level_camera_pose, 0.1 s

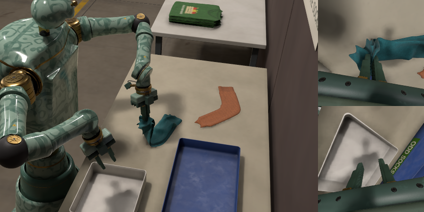R -147 1054 1141, 32 94 9, 77 -32 55, 36. L -16 1091 1468, 10 98 -14, 76 2 65, 6. Base. Camera 1200, 2 57 82, 100 -4 0
R463763535532594509577468555036 L496773617510598486576502565006 B500500500

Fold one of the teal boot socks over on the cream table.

L505772624512599488565501576005
